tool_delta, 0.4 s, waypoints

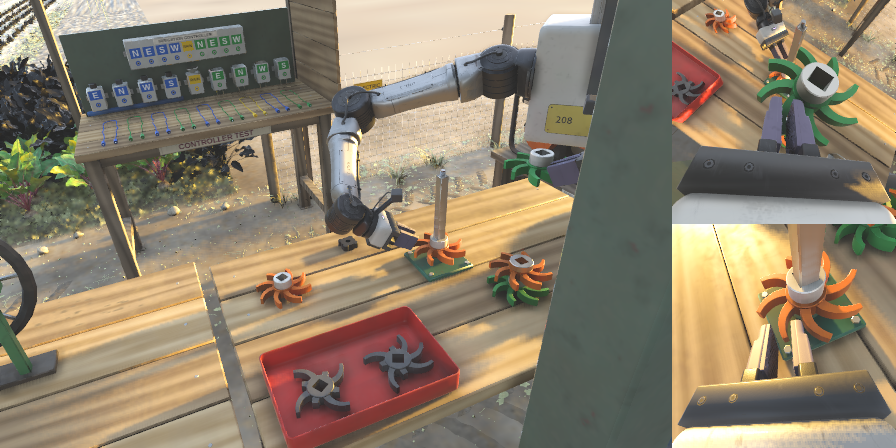R 133 633 948, 86 50 9, 10 0 -99, 18. L 365 381 749, -67 50 55, 63 0 78, 9. Base. Camera 1491, -3 52 85, 100 7 0

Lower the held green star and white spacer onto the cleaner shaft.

R430482360452500527500 L544499582500500500491 B500500500
